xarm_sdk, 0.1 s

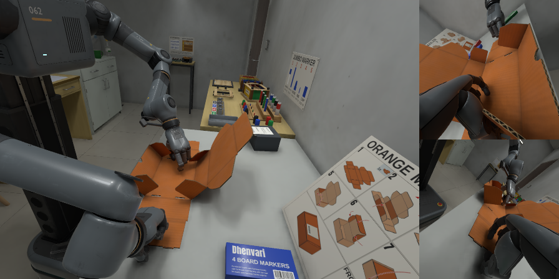R 568 -321 802, 13 14 -98, -11 98 13, 13, tips 17 26 107, 26 67 108, 6 44 75, -13 40 67. L 519 -10 806, 8 6 -100, -74 68 -1, 33, tips 17 -12 110, 27 -80 112, 6 -44 75, -13 -41 66. Base. Camera 737 -596 1249, -16 87 -47, 97 22 8
right.set_servo_cartesian([568.0, -321.0, 802.3, 172.4, 8.3, -174.6])
right.set_gripper_position(118)
right.move_thumb(17.4, 25.6, 107.3)
right.move_index(25.8, 67.0, 108.5)
right.move_middle(5.6, 43.8, 75.0)
right.move_ring(-13.1, 40.2, 66.9)
left.set_servo_cartesian([519.2, -9.6, 806.4, -179.2, 5.6, -132.5])
left.set_gripper_position(292)
left.move_thumb(17.5, -12.4, 110.2)
left.move_index(27.0, -80.1, 111.5)
left.move_middle(5.6, -43.7, 74.5)
left.move_ring(-13.1, -40.6, 66.4)
base.move(0.0, 0.0, 0.0)

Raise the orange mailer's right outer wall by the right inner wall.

right.set_servo_cartesian([567.8, -315.3, 800.1, 172.0, 8.0, -174.6])
right.set_gripper_position(119)
right.move_thumb(17.5, 25.4, 107.6)
right.move_index(25.8, 66.7, 108.6)
right.move_middle(5.6, 43.8, 75.4)
right.move_ring(-13.1, 40.3, 67.2)
left.set_servo_cartesian([516.9, -5.8, 793.6, -180.8, 6.0, -132.4])
left.set_gripper_position(301)
left.move_thumb(17.9, -11.8, 111.2)
left.move_index(27.0, -81.3, 113.6)
left.move_middle(5.6, -43.0, 74.9)
left.move_ring(-13.1, -40.8, 66.6)
